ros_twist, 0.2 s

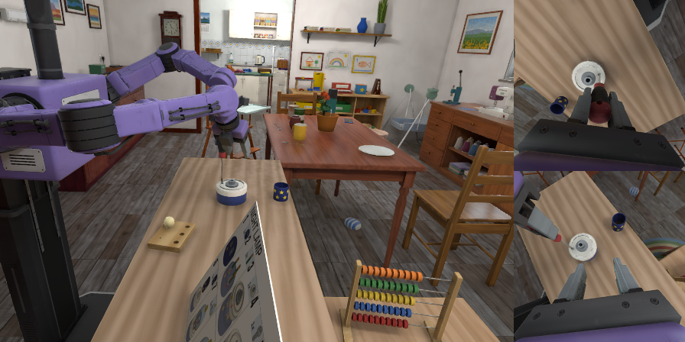R 579 22 1014, 19 53 -82, 94 -34 0, 50. L 513 162 995, 0 0 -100, -69 73 0, 31. Base. Camera 643 -925 1328, 0 93 -37, 100 2 5

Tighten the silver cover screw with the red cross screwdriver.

right_twist: {linear: {x: 0.000, y: 0.000, z: 0.000}, angular: {x: 0.00, y: 0.00, z: 0.00}}
right_gripper: {position: 0.050}
left_twist: {linear: {x: 0.004, y: 0.001, z: 0.004}, angular: {x: -0.01, y: 0.00, z: 2.04}}
left_gripper: {position: 0.021}
cmd_vel: {linear: {x: 0.000, y: 0.000}, angular: {z: 0.00}}
